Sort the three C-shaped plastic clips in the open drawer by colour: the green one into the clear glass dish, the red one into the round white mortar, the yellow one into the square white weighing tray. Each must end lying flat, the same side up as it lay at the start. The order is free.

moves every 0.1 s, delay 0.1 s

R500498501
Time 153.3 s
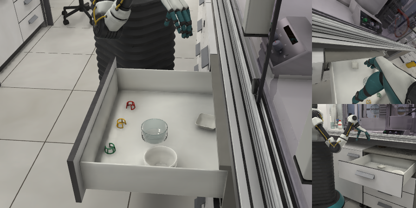C535 R523619537500600500565500424096t515488623i521606624m504606625r487607622l472604602e457630568

Rm500498500
Ri498500500m500481499r500489501l500498501
Ri496500500m500456485r500458494l502476507
Ri495500500m502444462r502436467l506446496
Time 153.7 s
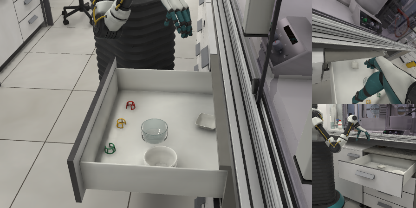C535 R523619537500600500565500424096t515488623i520606624m504595625r487600622l472603603e457630568

Rm502458456r503448447l507439468
Ri498500500m502482468r502476456l504462454
R501499502l502488463
Rm500499494l500500483
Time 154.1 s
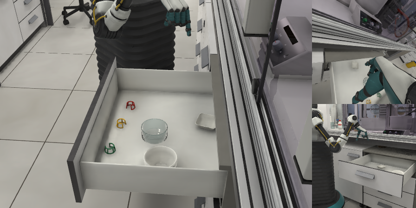C535 R523619537500600500565500424071t515488623i516604624m506544580r490539572l478538570e457630568

Rt500501500i500499500m500500496r500501495l501500494
R503500495502504497500t500511501i500489501
R508504486506511492500t500514501i500488501
R511507477510517487500t500515501i500485501
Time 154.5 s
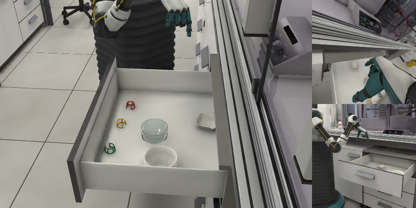C535 R524620535503600502562500422062t515494624i516598625m506544575r490540567l479539560e457630568

R512509473512520485500t500513500i500486500
R511509471512522484500t500513500i500487500
R510509471512522484500t500508500i500493500
R508509470512522484500t500513499i500489499m500500498r500500499l500500499
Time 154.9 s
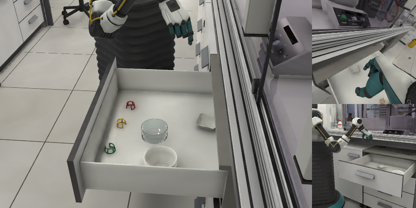C535 R529623525525596514539504408037t515511624i516581625m506544575r490540566l479539559e453628566

R506509470512522484500t500503500i500496500m500500499r501500500l500500501
R504508470512522484500t500502500r501500500l500500501
R502508470512522484500t500509499i500490499r500500499l500501500
R500508469512522485500t501522496i502477495m500500497r499500497l501500497
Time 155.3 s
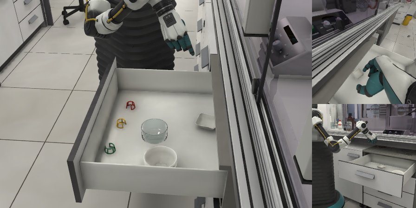C535 R532627513550585519512515402028t515517624i516576625m506544574r491540566l479539560e449627564

R498508468512522485500t500506499i500495499m500499500r499500500l500500499
R496507468512522484500t500492501i499511501m500500501l500500501
R493507468511522484500r500500502
R491507468511523484500
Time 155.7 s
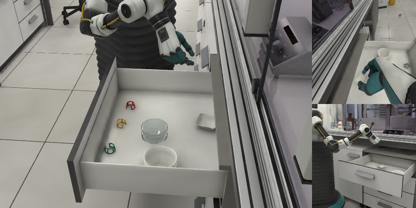C535 R532630499571569514488532406019t515523624i516571624m506543573r490540566l479539559e446625562

R489507467511523485500
R487507468511522485500
R484507467511522484500
R481507468510522484500
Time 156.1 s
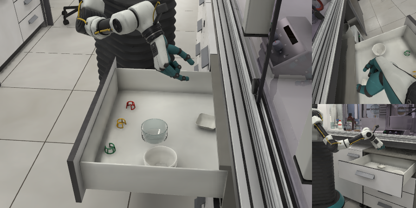C535 R528633485586551499470551419028t515518624i515576625m506544574r490540566l478539560e442623560

R479507468510522484500
R479506471509521485500
R481504475508519487500
R486502484505513491500
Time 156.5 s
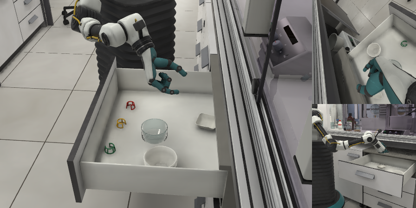C535 R521636471592533479462568438028t515518624i515576625m506544574r490540566l478539560e439621559

R493500492
hold
hold
hold
hold
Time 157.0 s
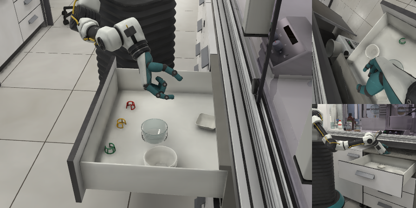C535 R518636467592528472461572443028t515518624i515576625m506544574r490540566l478539560e438621559

hold
R500497503
R501496503
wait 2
R500498502
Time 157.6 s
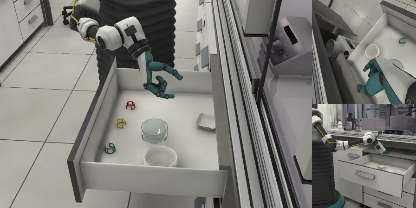C535 R518636468592528472461572443028t515518624i515576625m506544574r490540566l478539560e438621559

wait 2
R501497501500501499500
R502496500501502497500
R505494500501503494500
R508491498501504489500
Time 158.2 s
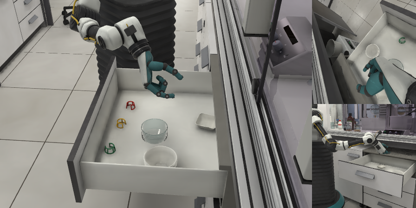C535 R518635468592527471461573444028t515518624i515576625m506544574r490540566l478539560e438621559

R511489497501506485500
R512486495502508480500
R512483493503510477500
R511481492505511473500
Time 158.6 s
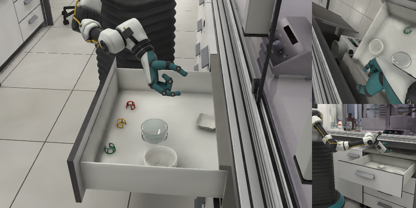C535 R522631466593510465472581448028t515518624i515576625m506544574r490540566l478539560e439622559

R509479490506513469500
R504479488507515466500
R500479487508516463500
R494481486509518461500
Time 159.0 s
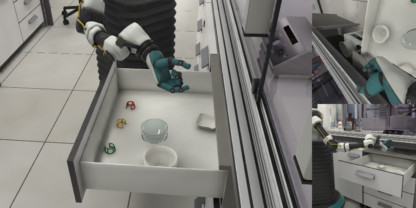C535 R525623461583477449499591458028t515518624i515576625m506544574r490540566l478539560e443624561

R488485485510519459500
R481489485511520458500
R476495486511521457500
R470501487511522456500
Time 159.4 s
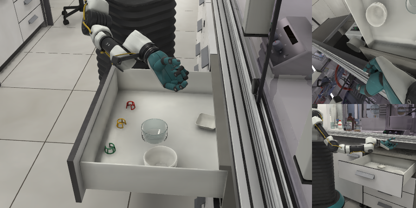C535 R520616453546450427540585466028t515518624i515576625m506544574r490540566l478539560e448626563

R467509490511522457500
R464515493511523458500
R463521497510524460500
R463527502510524461500
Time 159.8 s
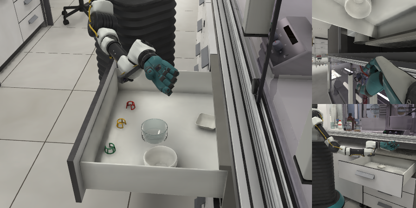C535 R505620447490452413572557461028t515518624i515576625m506544574r490540566l478539560e453629566

R465530506509523464500
R470532509508523467500
R476532512507522470500
R483532515507521472500
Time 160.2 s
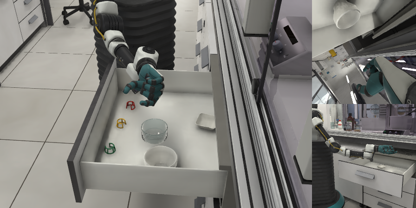C535 R489633448445480419577525442028t515518624i515576625m506544574r490540566l478539560e458631569

R491531517507519475500
R499528518506517478500
R506524517506514481500
R509519515505510484500
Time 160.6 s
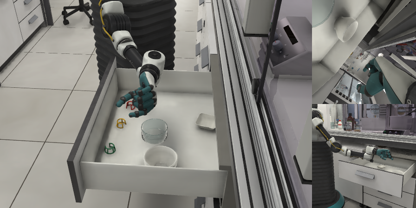C535 R483648454424511436565506424028t515518624i515576625m506544574r490540566l478539560e465631571

R509513512504507489500
R505507509503505493500
R503501505
hold
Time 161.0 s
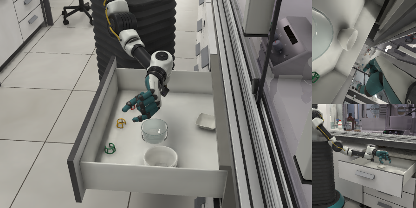C535 R486655459421528446556500417028t515518624i515576625m506544574r490540566l478539560e470631573

hold
hold
R493505501503503494500
R487513501507507488500
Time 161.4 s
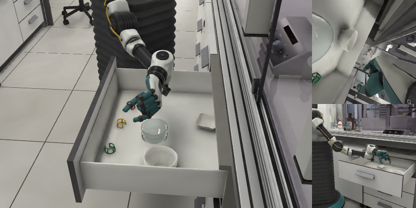C535 R486656460420529447556500417028t515518624i515576625m506544574r490540566l478539560e471630573

R483517500510510483500
R482517501511511480500
R482516501511512478500
R482515501510512477500
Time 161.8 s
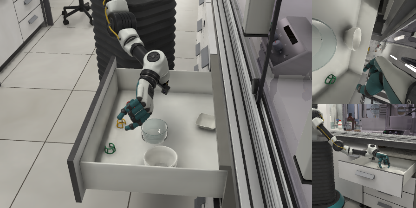C535 R479664460424554463544500410028t515518624i515576625m506544574r490540566l478539560e470629570

R483515500509512476500
R482516501508512476500
R481517501507512476500
R480518502506511477500
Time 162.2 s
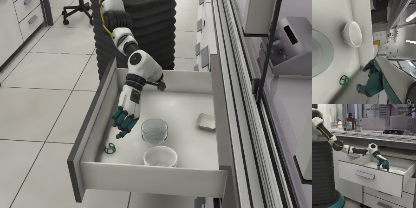C535 R473672460442580482528499404028t515518624i515576625m506544574r490540566l478539560e465627566

R481517501505510480500
R485513501503507485500
R491508502502504492500
hold
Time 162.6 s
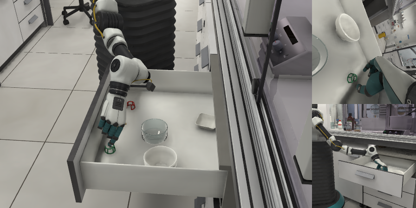C535 R467680461462592494516500401028t515518624i515576625m506544574r490540566l478539560e458627564

hold
hold
R500508502499500500500
R500517502
R500522502
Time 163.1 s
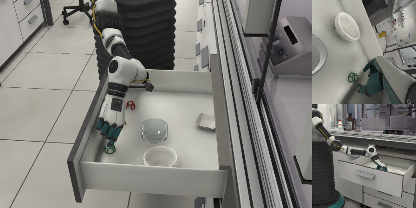C535 R467681461463593494516500401028t515518624i515576625m506544574r490540566l478539560e457627564

R500517501
R500510502
hold
hold
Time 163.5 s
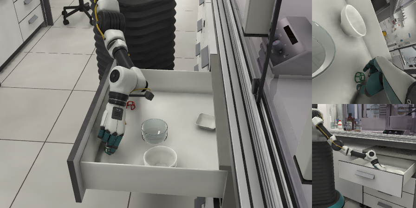C535 R467689461463593494516500401028t515518624i515576625m506544574r490540566l478539560e460626564

hold
hold
Rt500505500i500496500
hold
Rt500505500
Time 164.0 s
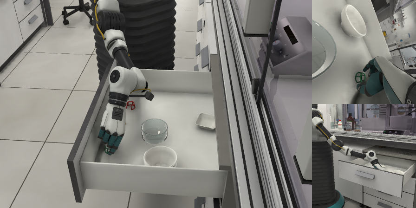C535 R467690461463593494516500401025t515520624i515575625m506544574r490540566l478539560e460626564

Rt500504500i500497500
Rt500503500i500497500
Rt500503500i500497500
Rt500503500i500497500
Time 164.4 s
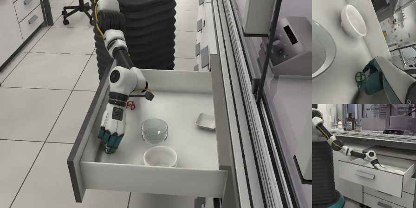C535 R467689461463593494516500401018t516524624i515571625m506544574r490540566l478539560e460626564

Rt500504500i500497500
hold
Rt500501500i500499500
Rt500504499i500496499m500500498r500500498l500500498
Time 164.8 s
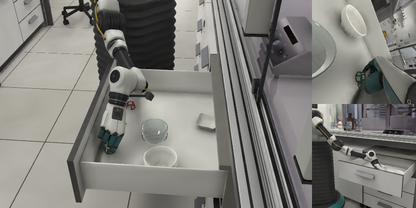C535 R467689461463593494516500401015t516527624i515570625m506544574r490540566l478539560e460626564

Rm500500497r500500497l501500497
R500496501t500505499i500494499m500500497
R500487501m500500497r500500497l501500497
R502476502m500500497r500500497
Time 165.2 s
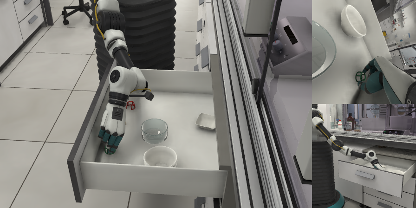C535 R467689461463593494516500401014t516527624i515569625m506544571r490540563l479539557e460626564

R511464506t500505499m500500497l500500498
R521460512m500500497r500501498l500501498
R536467519
R546479525501499500500
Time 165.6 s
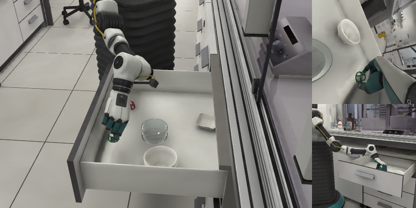C535 R472676464463593493516499401014t516527624i515569625m506544567r490540560l479540554e458628566

R551490527
R548496525
R543501522500499500500
R535503519t499505499r500501499
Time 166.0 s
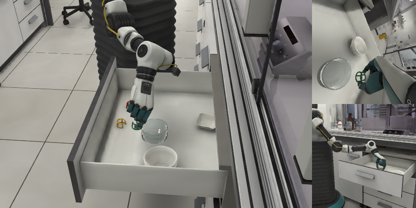C535 R491673474463593494517500401014t516527624i515569625m506544566r490541560l479540554e468631572

R525506514
R518508510
R509506505
hold
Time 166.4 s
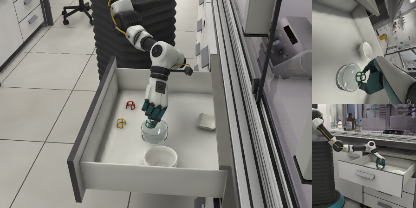C535 R501676479463593493518500402014t515527624i515569625m506544566r490542559l479540554e475631576

R500498501
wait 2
R499507502
R499516502
R499522502
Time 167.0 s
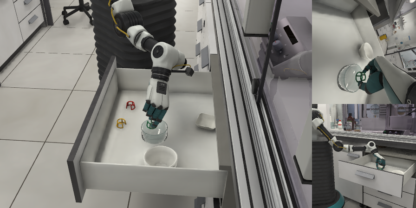C535 R501677479463593493518500402014t515527624i515569625m506544566r490542559l479540554e476631576

R500521502
R500518502
R500513502
R500505501
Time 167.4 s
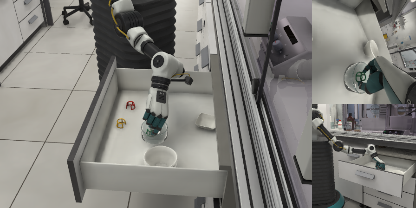C535 R501687479463593494518500402014t515527624i515569625m506544566r490542559l479540554e476631576

R500501501
hold
R500498501
hold
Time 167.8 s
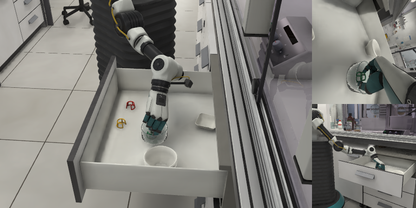C535 R501689479463593493518500402014t515527624i515569625m506544566r490542559l479540554e476630576

hold
Rt501504499i501496499
Rt500501500i500499500
R500496501t500499500i500501500
R500485501t500499500i500502500
R498472502500501502500t500499500i500501500
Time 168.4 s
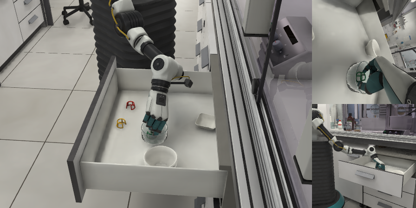C535 R501688479463593493518500402016t515526624i515570625m506544566r490542559l479540554e476631576

R486463509499507507500
R472464517499514513500
R461477523499520518500t500498500i500499500m500500503r500500502l500500502
R455490525500522520500m500500505r500499504l500499504
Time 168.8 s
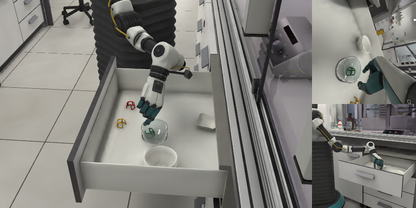C535 R493675483453588497506500400017t515526624i515571625m506544567r490542559l479540554e475632578

R456503524502521519500t500498500m500500506r500499505
R460509521502518517500r500499504l501499503
R472515515502513513500l500500502
R483517510502509508500m500500502r500500502
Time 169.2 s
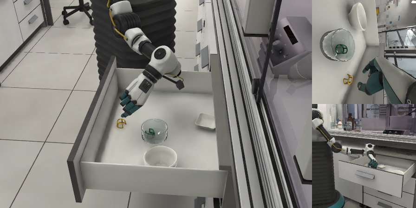C535 R476677492435574514479500402018t515524624i515571625m506544572r490540564l479539558e473634579

R493510504501505504500l500500501
hold
hold
R500499502
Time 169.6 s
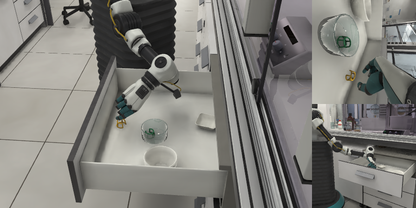C535 R473680494432571519473500404018t515524624i515571625m506543574r490540566l479539559e474632577

hold
hold
R500498501
hold
hold
R500498500
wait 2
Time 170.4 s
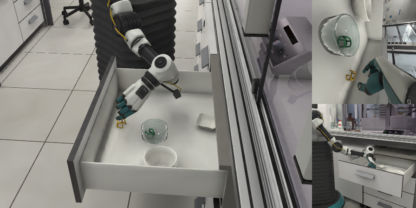C535 R473681494432571519474500404018t515524624i515571625m506543574r490540566l479539559e474632577

hold
R500503502t500494500i500506500
R500509502
R500513502
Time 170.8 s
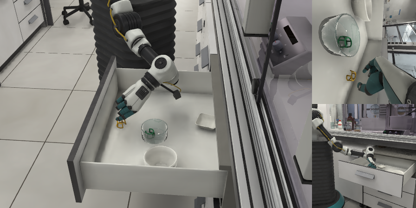C535 R473682494432571519473500404022t515521624i515573625m506543574r490540566l479539559e474632577

R500513502
R500513502
R500512501
R500507501
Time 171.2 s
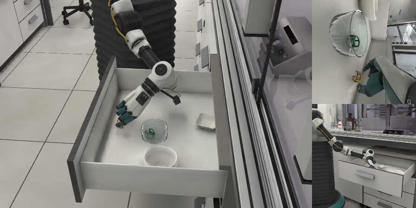C535 R473688494432571519473500404027t515518624i515577625m506543574r490540566l479539559e475631576

hold
hold
hold
R500489501499503498500
R501480500498507494500
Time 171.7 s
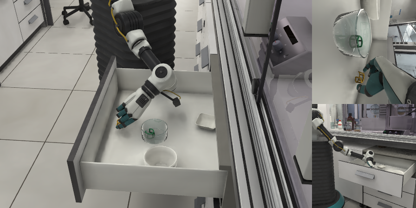C535 R473690494432571519473500404027t515518624i515577625m506543574r490540566l479539559e476631576

R502476498496513489500
R504479497494518484500
R507481496491522482500
R508484497490522482500
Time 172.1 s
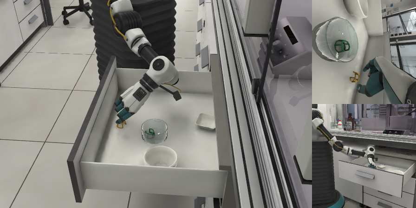C535 R475683493446580524459500409027t515518624i515577625m506543574r490540566l479539559e475630575

R508485498488522484500
R506485499487522485500
R505486500486522485500
R503487501485522486500
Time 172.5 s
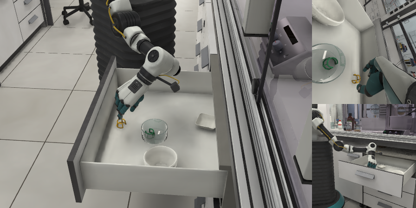C535 R479678492474594523433499426027t515518624i515577625m506543574r490540566l479539559e473629572

R501488503484522487500
R499489505483522489500
R498490508483522490500
R497494510482522491500
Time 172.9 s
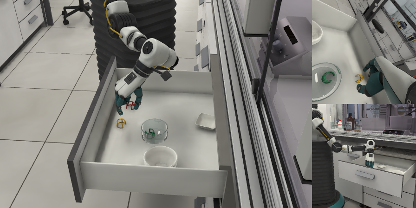C535 R480674492496600506414500449027t515518624i515577625m506543574r490540566l479539559e469632575

R496500511481522493500
R494506511481521495500
R492510510480522496500
R491512510479522497500
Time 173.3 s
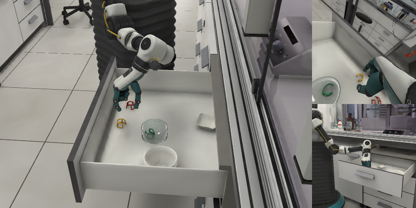C535 R479674494504598480403500477027t515518624i515577625m506543574r490540566l479539559e466637581

R493513508480521499500
R495513507481520500500
R497508504488513500500
hold
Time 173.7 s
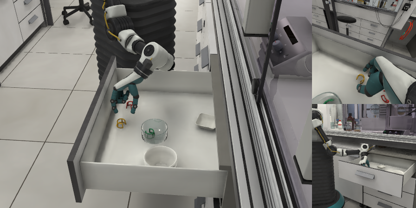C535 R476679496497589454400500506027t515518624i515577625m506543574r490540566l479539559e466640588

R500498501499501500500
hold
hold
R497504501500505501500
R495511501500510501500
